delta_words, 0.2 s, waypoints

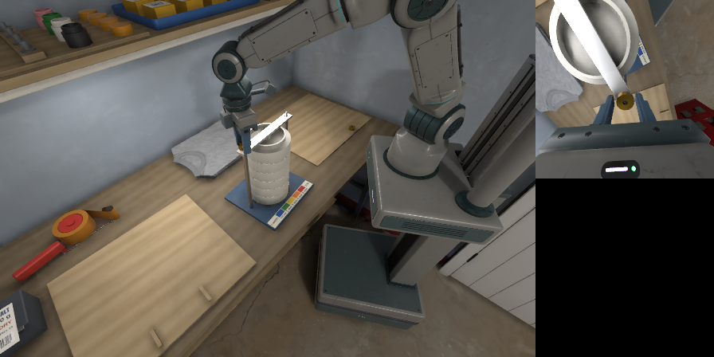R -80 434 542, 1 100 -1, 49 -1 -87, 38. Base. Camera 736, -2 73 69, 100 3 0

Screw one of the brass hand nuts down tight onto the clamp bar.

R right 0 ccw 26
